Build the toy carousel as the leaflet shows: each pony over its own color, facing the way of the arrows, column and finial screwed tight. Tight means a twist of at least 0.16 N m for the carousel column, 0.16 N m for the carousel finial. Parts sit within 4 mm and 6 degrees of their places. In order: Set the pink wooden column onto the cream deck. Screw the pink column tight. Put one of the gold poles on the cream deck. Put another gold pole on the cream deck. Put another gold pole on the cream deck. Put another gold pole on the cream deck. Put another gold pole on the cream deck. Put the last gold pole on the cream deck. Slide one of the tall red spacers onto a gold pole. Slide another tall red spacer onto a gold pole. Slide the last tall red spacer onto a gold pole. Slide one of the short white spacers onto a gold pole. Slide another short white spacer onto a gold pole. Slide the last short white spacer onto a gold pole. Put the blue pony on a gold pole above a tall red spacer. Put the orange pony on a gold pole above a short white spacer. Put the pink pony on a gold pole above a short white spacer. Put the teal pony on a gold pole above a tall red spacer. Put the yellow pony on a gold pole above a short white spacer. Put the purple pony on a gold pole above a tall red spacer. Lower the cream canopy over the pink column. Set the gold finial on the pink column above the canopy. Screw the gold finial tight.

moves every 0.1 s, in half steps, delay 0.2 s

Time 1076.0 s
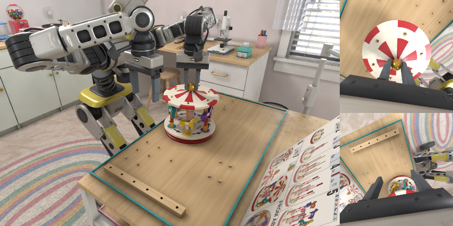C530 R485574404500600500425500567077e416537391 L523584443500600500403500525027e541534513

L500500500500610500500
L500500500500610502500e503512496
L498500500500610502500
L498500500500610500500
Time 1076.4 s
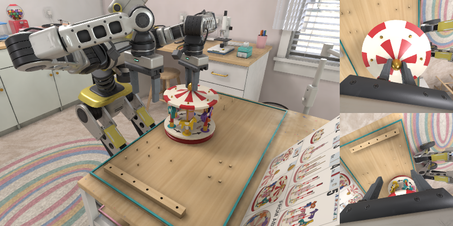C530 R485574404500600500425500567077e416537391 L523584443500600500454500589027e542538512

L500500500500610500500e503512496
L500500500500610500500
L500500500500612500500
L500500500500612500500e502510498
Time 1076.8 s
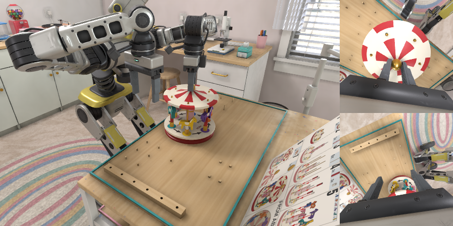C530 R485574404500600500425500567077e416537391 L523584443500600500534500594027e543540511

L500500500500610500500
L500500500500602500500
L500500500500564500500
hold
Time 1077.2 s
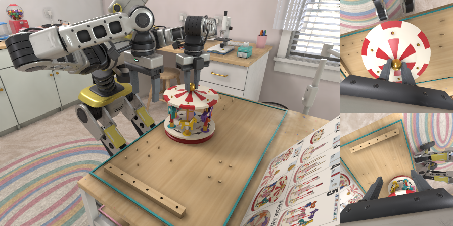C530 R485574404500600500425500567077e416537391 L523584443500600500593500538027e544543511

L500500500500504500500
hold
hold
L500500500500500500512
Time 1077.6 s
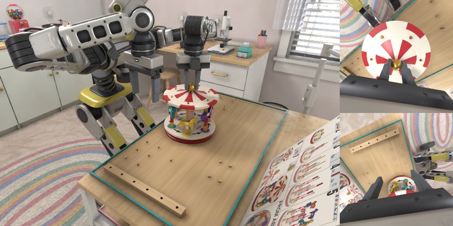C530 R485574404500600500425500567077e416537391 L523584443500600500599500510027e544544511

hold
L500500500500492500500
L500500500500454500500e499490504
L500500500500412500500
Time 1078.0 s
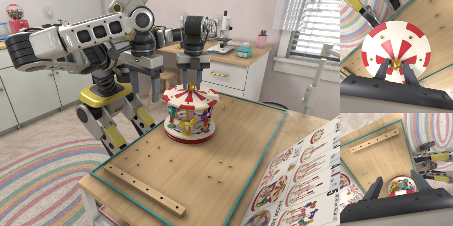C530 R485574404500600500425500567077e416537391 L523584443500600500600500510039e544544510

L500498500500392500500
L500500500500390500500e497486504
L500500500500390500500
L500500500500390500500
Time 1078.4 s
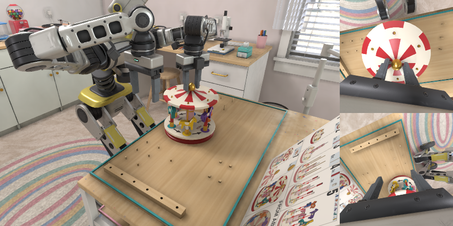C530 R485574404500600500425500567077e416537391 L523584443500600500580500560039e544543511

L500500500500390500500e497486504
L500500500500390500500
L500500500500390500500
L500500500500390500500e495482505
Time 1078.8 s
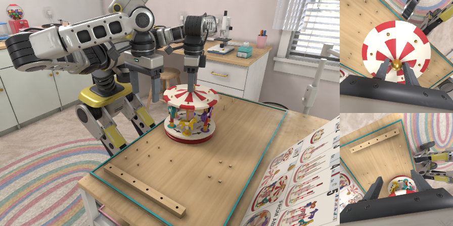C530 R485574404500600500425500567077e416537391 L523584443500600500509500600039e543540512

L500500500500390500500
L500498500500390500500
L500500500500390502500e493482503
L500500500500390502500
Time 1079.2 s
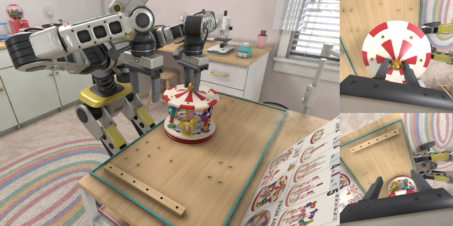C530 R485574404500600500425500567077e416537391 L523584443500600500433500574039e542536512

L500500502502390500500
L500500500500390500500e491480502
L500500500500390500500
L500498500500390500500
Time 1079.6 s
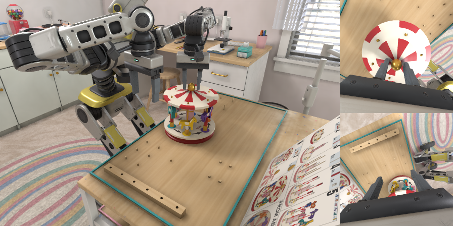C530 R485574404500600500425500567077e416537391 L523584443500600500400500500039e541533513

L500500500500390500500e487478502
L498500500500390500500
L498500500500390500500e485476501
L500500500500388500500
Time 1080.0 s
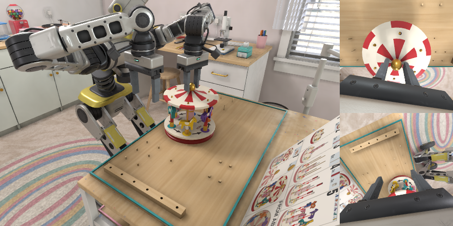C530 R485574404500600500425500567077e416537391 L523584443500600500433500426039e538528514

L500500500500388500500
L500500500500390500500e483476503
L502500500500390500500
L500500500500390500500e479474502
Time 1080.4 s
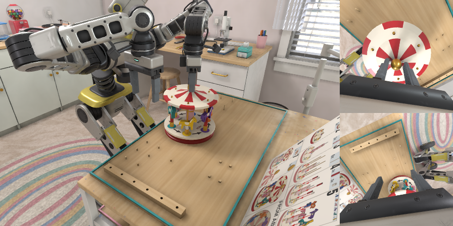C530 R485574404500600500425500567077e416537391 L523584443500600500510500401039e536524514

L500500500500390500500
L500498500500398500500
L500500500498436500500
L500500500
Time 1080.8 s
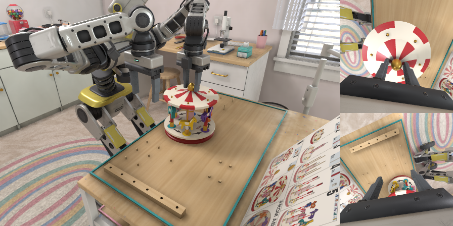C530 R485574404500600500425500567077e416537391 L523584443500600500580500440039e531518514

L500500500500498500500
L500500500500500500480
hold
hold
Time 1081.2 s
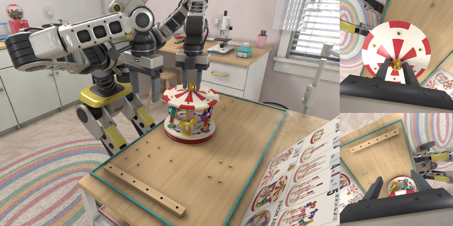C530 R485574404500600500425500567077e416537391 L523584443500600500594500466039e530517514

hold
L500498500500508500500e496498499
L500500500500548500500e504506499
L500500500500588500500
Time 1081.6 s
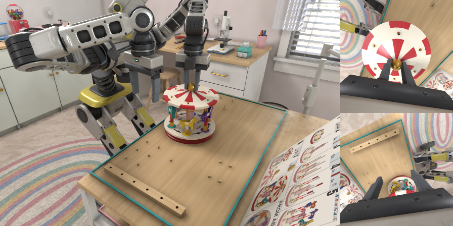C530 R485574404500600500425500567077e416537391 L523584443500600500594500466027e530517514

L500500500500606500500
L500500500500610500500e520524500
L500498500500610500500
L500498500500610500500e516522499
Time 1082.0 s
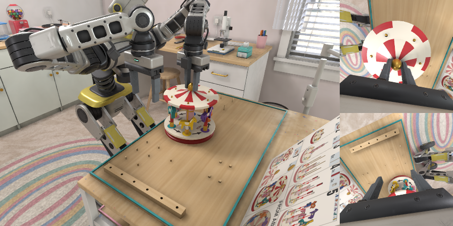C530 R485574404500600500425500567077e416537391 L523584443500600500562500422027e533520514

L500498500500610500500
L500498500500610500500e515522499
L500498500500610502500
L500498500500610500500e511520496
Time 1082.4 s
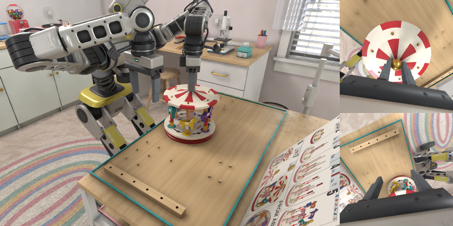C530 R485574404500600500425500567077e416537391 L523584443500600500484500401027e537525514

L500498500500610500500
L500498500500610500500e509518496
L500498500500610500500
L500498500500610500500e507516497
